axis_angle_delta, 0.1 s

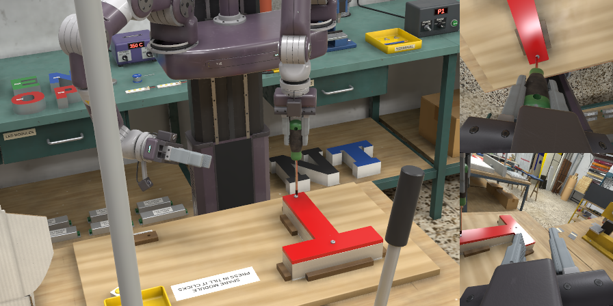R 381 -218 1109, 67 74 -7, 66 -55 50, 38. L 342 26 1097, 0 1 -100, -45 -89 0, 32. Base. Camera 1752 -547 1854, -85 25 -46, 30 95 -5

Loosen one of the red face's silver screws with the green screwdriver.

right position: 0.0 0.0 0.0
left position: 0.0 -0.1 0.0; rotation: 0.00 0.00 -1.00 26.8; gripper: 2.2
